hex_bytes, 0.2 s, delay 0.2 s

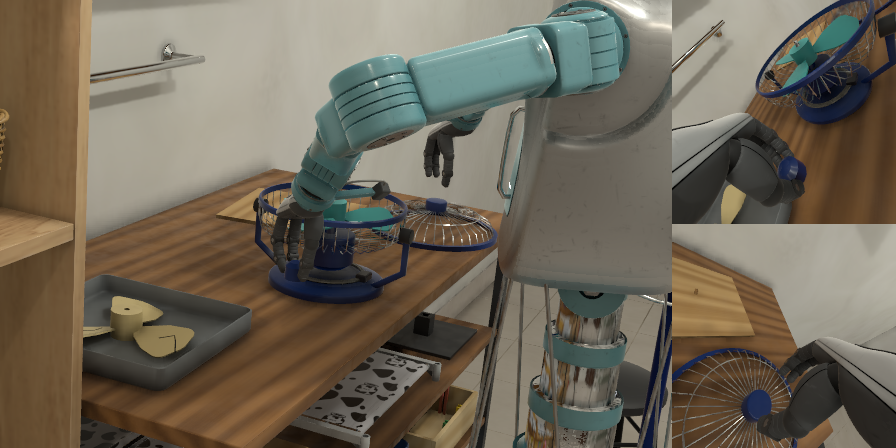R 255 522 2201, 0 100 0, -29 0 96, 60, tips 15 9 124, 21 84 125, 4 84 125. L -13 541 1607, 0 100 0, 49 0 -87, 27, tips 15 -23 124, 22 -66 126, 4 -65 125. Base. Camera 642, 2 28 96, 100 -9 0

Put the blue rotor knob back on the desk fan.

8008008008008008006048008008008008008008008008008997566248067FC6B2E068067E77FA80080D7FA80B80F7FF800800800
